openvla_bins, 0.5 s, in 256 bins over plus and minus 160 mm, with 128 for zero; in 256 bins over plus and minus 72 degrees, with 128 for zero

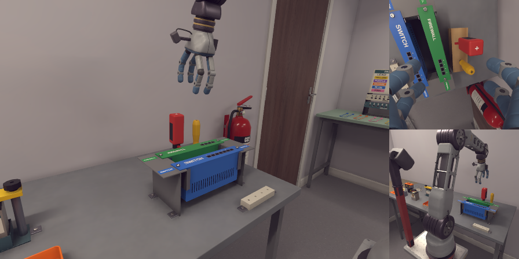R -4 -141 650, -18 88 44, -46 -47 75, 89, tips 19 -53 146, 18 52 146, -18 52 146, -18 -52 147. Base. Camera 377, 3 -96 -27

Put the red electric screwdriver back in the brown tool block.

143 133 110 137 126 136 255 128 116 129 128 142 128 128 141 128 128 114 128 128 128 128
